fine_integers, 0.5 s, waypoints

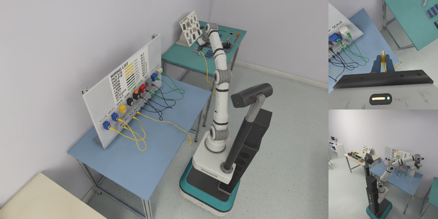R 434 -436 448, 34 -19 -92, -49 -87 0, 13. Base. Camera -20 948 1254, 34 -60 -72, -87 -49 0
43359,-43598,44808,28871,-7576,5937,1305,0,0,0

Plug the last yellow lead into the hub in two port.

42366,-43635,53258,27624,-7505,8580,16,-10,0,0
